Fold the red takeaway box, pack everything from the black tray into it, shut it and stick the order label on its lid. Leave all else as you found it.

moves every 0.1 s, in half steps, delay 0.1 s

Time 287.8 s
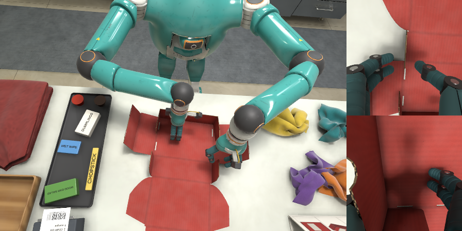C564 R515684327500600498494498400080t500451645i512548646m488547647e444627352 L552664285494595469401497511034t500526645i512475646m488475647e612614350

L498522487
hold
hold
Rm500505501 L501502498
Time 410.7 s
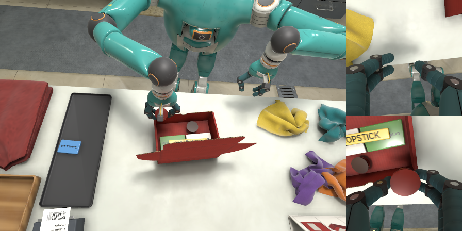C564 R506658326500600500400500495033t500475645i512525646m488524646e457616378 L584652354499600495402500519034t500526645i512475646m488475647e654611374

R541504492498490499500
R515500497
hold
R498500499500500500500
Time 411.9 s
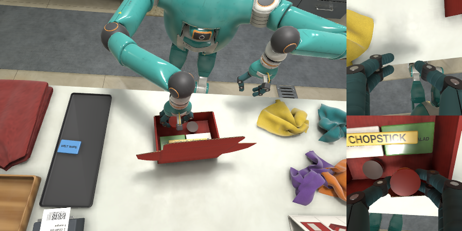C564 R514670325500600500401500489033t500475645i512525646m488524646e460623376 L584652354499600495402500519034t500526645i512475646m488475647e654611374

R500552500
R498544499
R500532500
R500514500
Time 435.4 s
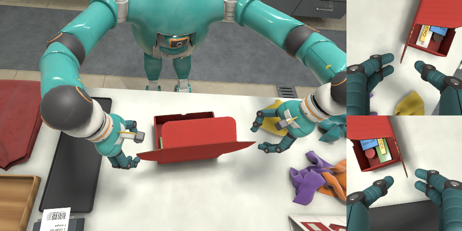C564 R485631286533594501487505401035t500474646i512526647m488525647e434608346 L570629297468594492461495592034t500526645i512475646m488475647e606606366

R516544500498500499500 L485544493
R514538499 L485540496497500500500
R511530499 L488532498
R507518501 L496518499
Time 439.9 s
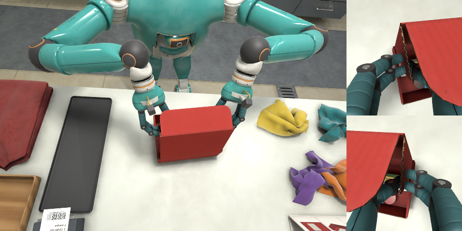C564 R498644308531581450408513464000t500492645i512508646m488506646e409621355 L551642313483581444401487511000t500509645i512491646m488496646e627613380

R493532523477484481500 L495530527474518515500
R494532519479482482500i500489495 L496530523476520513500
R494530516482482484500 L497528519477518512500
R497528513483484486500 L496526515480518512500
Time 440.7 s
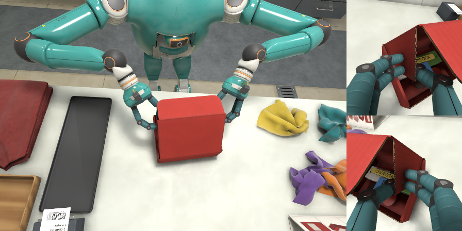C564 R496652316555557439419519444000t500492646i512509645m488507646e391629370 L552650321463557427407481532001t500510646i512490646m488494646e640621396

hold
Lt500491496i500509497m500506498
Lt500497498i500503499m500502499
Lt500501500i500499500m500499500
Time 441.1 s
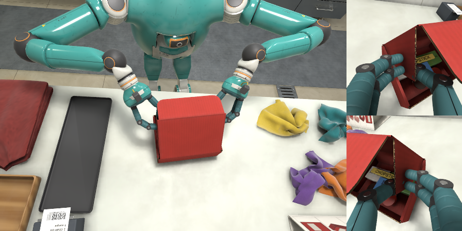C564 R496652316555557439419519445000t500492646i512509645m488507646e391629370 L551650321462557427408481533002t500511646i512490646m488494646e640621396

Lt500502500i500498500m500498500
Lt500503500i500498500m500497500
Lt500504500i500497500m500496500
Rt500513494i500487496m500494498 Lt500508499i500492500m500489500
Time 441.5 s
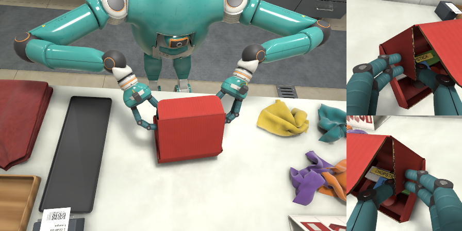C564 R496653316556557440419520444000t500492646i512509645m488507646e392629369 L551650321461558428408480534009t500514646i512486646m488491646e640621396

Lt500506500i500492500
Li500492500
Lt500501500
L502502504i500498500
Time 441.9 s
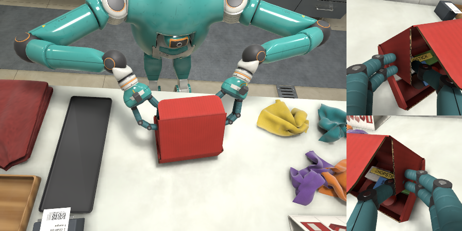C564 R496653315556557440419520444000t500492646i512508646m488507646e392629369 L550651321460558429408480535024t500520646i512476646m488481646e640621396

L501506524i500503500
L505508544i500505500
L525506548507500501500
L549500539514500502500
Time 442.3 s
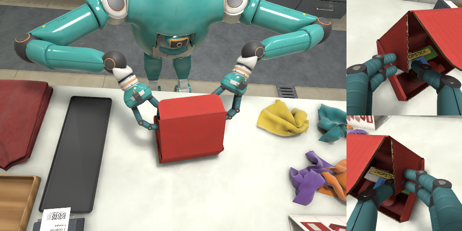C564 R496653315556557440420520444000t500492646i512508646m488507646e392629369 L554652330460560431408478534023t500520645i512481646m488481646e643619403

L564490517524494502500
L567480502533488502500
L558474494534488500500
L543478492528488501500
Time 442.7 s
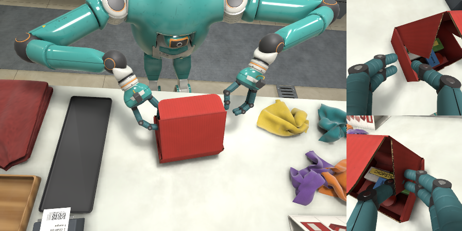C564 R496653315556557440420520444000t500491646i512508646m488507646e392629369 L567648331464572441407472523022t500520645i512481646m488481646e645611412

L522486495517492501500
hold
hold
hold
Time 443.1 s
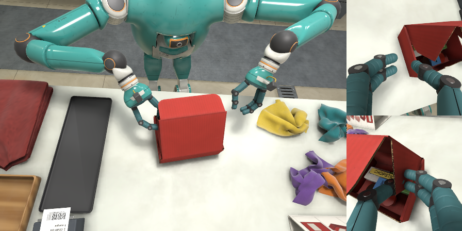C564 R496653315556557440420520444000t500491646i512508646m488507646e392629369 L569646331465576445406469517022t500520645i512481646m488481646e645610412

L498496490503522505500t500509500i500491500m500492500
L494488479505546510500t500517500i500483500m500483500
Rt500514492m500496498 L492484472504558514500t500524500i500476500m500476500
L489482470504566517500t500526500i500473500m500473500
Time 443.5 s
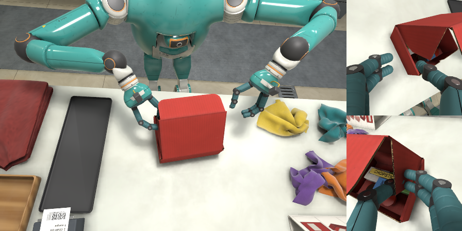C564 R496653315556557440420520444000t500492646i512508646m488507646e392629369 L567644327443574464421461547061t500540646i512462647m488462647e644613408

L489480467506570518500t500524500i500473500m500473500
L486480464506576518500t500526500i500473500m500473500
L477480465504574520500t500521499i500478499m500478499
L465482467504570517500t500513499i500487499m500487499
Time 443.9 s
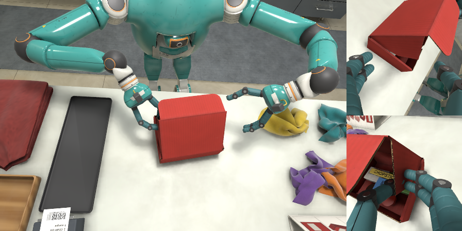C564 R497653315556557440420520444000t500491645i512507645m488507646e392629369 L563638320423564506464449578124t500571646i512430647m488429647e634624387

L452486470502562513500t500505500
L429494479499536507500t500503500e422498428
L414502490499512502500t500501500e453498463
R502502501 L426506498e471502478
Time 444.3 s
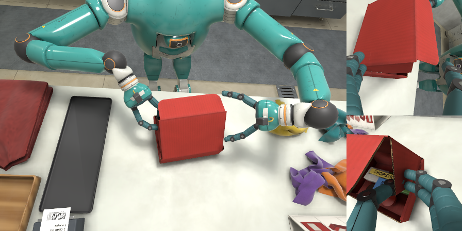C564 R496653315556557440420520444000t500491645i512507645m488507646e392629369 L547637317424560525486448584126t500574646i512427646m488427646e617625370

L448508500
L473504501
hold
hold
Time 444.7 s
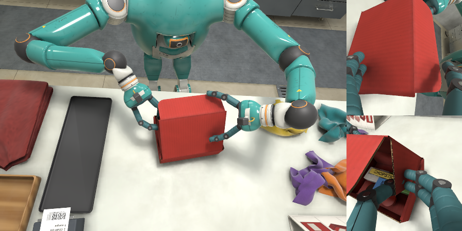C564 R497653315556557440420520444000t500491646i512508646m488507646e392629369 L542638317424561524485448584126t500574645i512427646m488427646e614626368

Rt500514494i500489496m500497500
Rt500507497i500495498m500498500
Rt500499500i500500501m500500499
Rt500498500i500502500m500501500
Rt500497500i500503500m500503500
Rt500497500i500504500m500504500
Rt500491499i500509500m500510500
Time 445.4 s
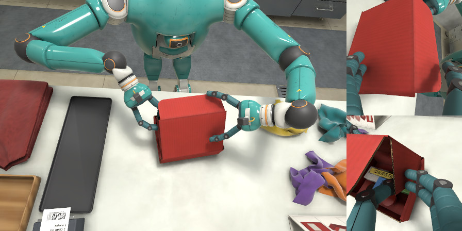C564 R497653316556558441420520443004t500488646i512510646m488509646e392629369 L542638317424560524485448584126t500574645i512427646m488426646e614626368

Ri500510500
Ri500506501 Lm500501500
hold
hold
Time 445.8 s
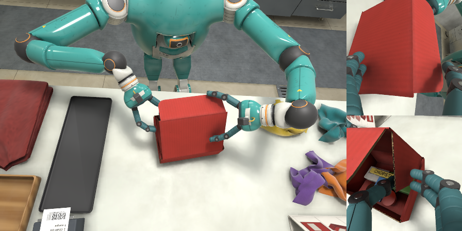C564 R497653315556558441420520443021t500480645i512519646m488518646e392629369 L542638317424561524485448584126t500574645i512427646m488427646e614626368

R495502512 Lm500501501
R490508533
R472508542504500501500
R450504534512500502500
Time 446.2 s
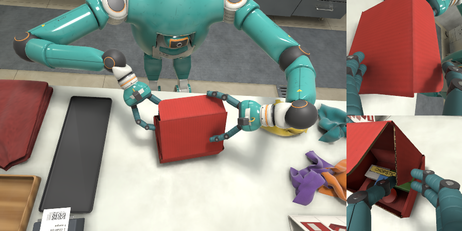C564 R494654321556558441420520444022t500480645i512519647m488518646e388627373 L542638317424560524485448584126t500574645i512427646m488427647e614626368

R440490512519506506500
R438476492525514514500e488444524 Le500500500
R442462479531522519500
R448456474534528521500 Lm500502500
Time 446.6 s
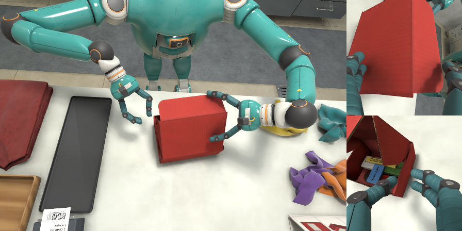C564 R481651321547570447414522453022t500480645i512519647m488518646e385616379 L542638317424561524485448584126t500574645i512427646m488426647e614626368

R457458477532528522500
R467466480526522519500
R481480489515514513500
R493492496
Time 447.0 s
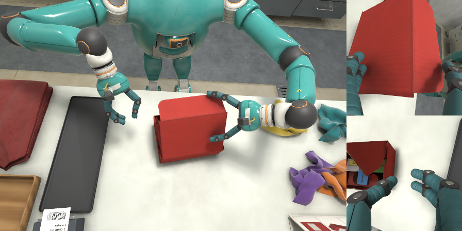C564 R472643317527586457405517474022t500480645i512519647m488519646e391614371 L542638317424561524485448584126t500574645i512427646m488427646e614626368

hold
hold
Lt500499500i500501500m500503501
L500502500t500491500i500510500m500511500
Lt500488500i500512500m500513500
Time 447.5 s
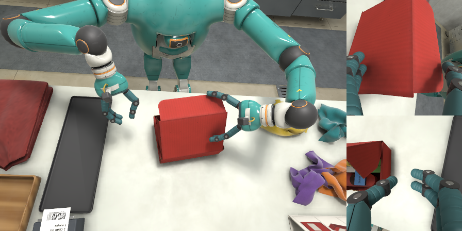C564 R472643317525587457404515475022t500480645i512519647m488519646e391614371 L542638317424561524485448584126t500573646i512428647m488428646e614626368

L500504497t500489500i500511500m500512500
L501506496498500499500t500504500i500511500m500513500
L501508493t500500501i500502500m500504501
L501510493499498502500i500500501m500502502
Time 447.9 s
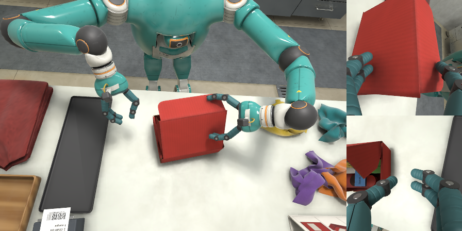C564 R472643317525587457404515475022t500480645i512519647m488519646e391614371 L542639316424561524485449585106t500566646i512443647m488443646e614626368

L502510491499498502500t500491501i500502501m500503501
L502510491498498499500
L501508493
L501508496496500499500t500495500i500503500m500503500
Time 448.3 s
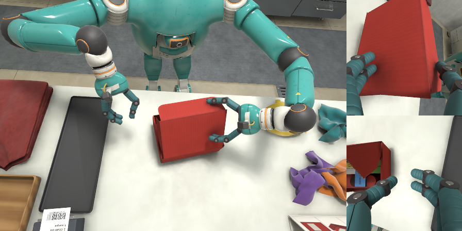C564 R472643317525587457404515475022t500480645i512519647m488519646e391614371 L542641315424561522484450585098t500561647i512445648m488446647e614627368

L500512506484500497500i500503500m500503500
L499516517470500495500t500494500i500504500m500504500
L496522526458500493500t500494500i500505500m500505500
L495526527454500492500t500493500i500506499m500506500
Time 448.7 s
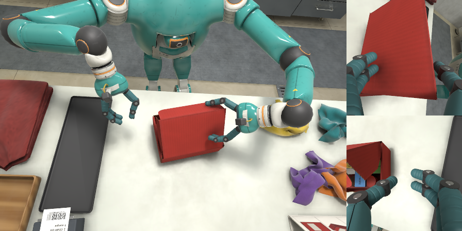C564 R472643317525587457404516475022t500480645i512519647m488519646e391614371 L542645317427567509483469593090t500556646i512449648m488449647e621628373

L496528526454500492500t500492500i500506499m500507500
L498530521454500492500t500491500i500507500m500508500
L497530519457500492500t500490500i500507500m500509500
L497530519461500493500t500489499i500508499m500510499e531500537
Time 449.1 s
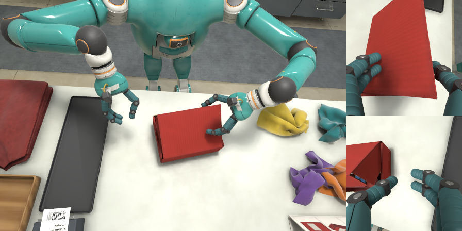C564 R472643317525587457404516475022t500480645i512519647m488519646e391614371 L541651321431571487481500598078t500550646i512456647m488454647e631630383

L498526514470500495500t500490499i500507499m500510499e525498532
L498522512481500497500t500494499m500508499
L498516509491500498500i500503500m500509499
L499514507500500500500t500499500i500501500m500508500
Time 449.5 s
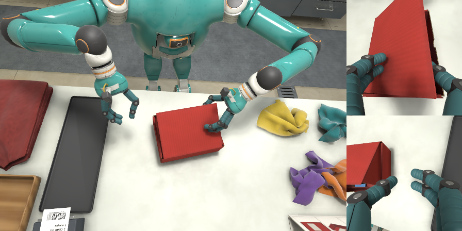C564 R472643317525587457404516475022t500480645i512519647m488519646e391614371 L541656324433569472482521596066t500543645i512463646m488456647e635630388

L500510506509500502500i500499500m500508500
L500506506514500502500m500507500
L500506503519500503500t500499500i500498500m500507500
L500508503521500502500t500499500
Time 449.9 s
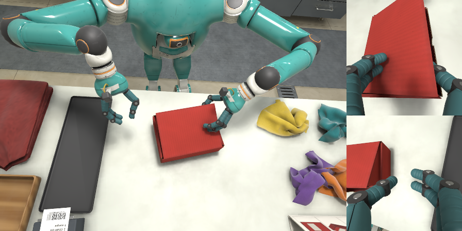C564 R472643317525587457404515475022t500480645i512519647m488519646e391614371 L541657325433570475482517597069t500545645i512463646m488455647e634631388

L500508503521500502500t500499500m500507500
L500510503523500504500i500499500
L500512500523500504500t500497500
L500514500520500504500
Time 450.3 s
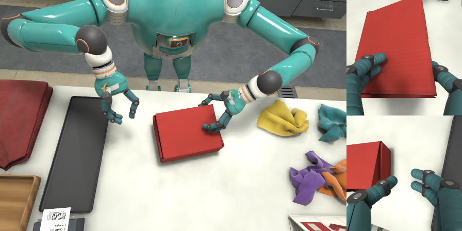C564 R472643317525587457404515475022t500480645i512519647m488519646e391614371 L540657326431570484482504598075t500550645i512462646m488452646e633632386

L500516500519500503500
L501516498517500501500t500494500i500499500
L500506497517500501500t500502500i500491501m500496500
L500504497519500503500t500507500i500487501m500488500
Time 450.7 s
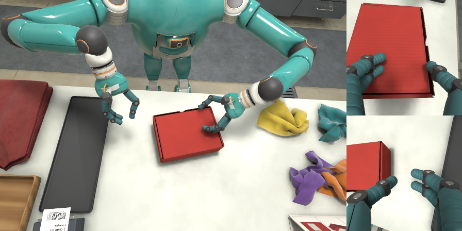C564 R472643317525587457404515475022t500480645i512519647m488519646e391614371 L541660326430571492482493598068t500545645i512461646m488459647e631633384

L500504497516500503500i500489500m500486499
L500508497512500502500m500486499
Lm500486500
L500512497m500486500
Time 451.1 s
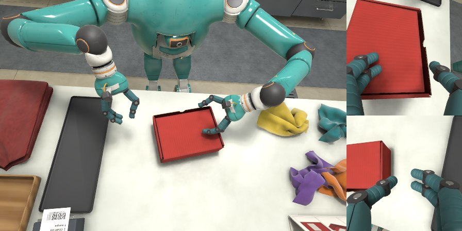C564 R472643317525587457404515475022t500480645i512519647m488519646e391614371 L540659326428570498482484597083t500552646i512449647m488454646e630634382

Lm500486500
Lm500485499
R498500493t500496501i500504500m500504501 L503510497t500494500i500504500m500499501
R488496474498498499500 L507494498t500487500i500512500m500511501
R476490451495496496500m500504500 L513476500506498500500i500512500m500512500
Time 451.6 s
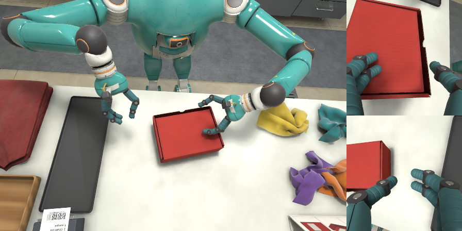C564 R471642316525587457404516475026t500478645i512521647m488520647e391614371 L541659326428570498482485597079t500549646i512451647m488454647e630634382

R463484429492492494500t500499500 L522450508507490498500t500492500i500512500m500511500
R453482413489492491500 L531442519506482492500t500495500i500512500m500512500
R448480404487496484500 L540460534514464483500t500489500i500512500m500512500e533440541
R449484402488506477500 L548486546524444475500t500489500i500512500m500510500
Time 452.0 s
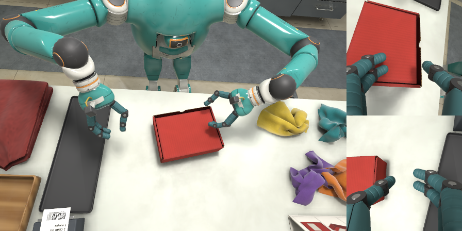C564 R463639299533582454407520469030t500476646i512523647m488523646e390616372 L547650329432573494471480594053t500538646i512466647m488469647e635624388

R451494406491532461500 L553498552526436469500t500488500i500505500
R456502416493556444500 L551502551526436469500t500495500i500505500m500503500
R460506424493568437500 L550504550526434469500t500499500i500501500
R464508431496572434500 L550504550527434471500t500495499i500506499m500505499
